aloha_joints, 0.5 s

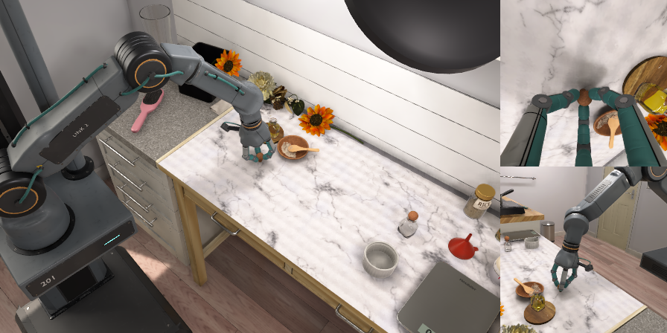R joints -77 54 81 -8 40 -25, 195 621 29, 2 19 -98, 0 98 19, 18, tips 0 -16 146, 15 8 147, -15 9 147. Torso joints 506. Camera 872 -20 1002, -50 45 -74, 67 74 0
[-1.348, 0.941, 1.412, -0.140, 0.695, -0.431, 0.12, 0.000, -0.016, 0.146, 0.015, 0.008, 0.147, -0.015, 0.009, 0.147, 0.506]

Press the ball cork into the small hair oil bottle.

[-1.348, 0.936, 1.410, -0.143, 0.704, -0.433, 0.20, 0.000, 0.015, 0.125, -0.023, -0.013, 0.113, 0.022, -0.013, 0.113, 0.506]
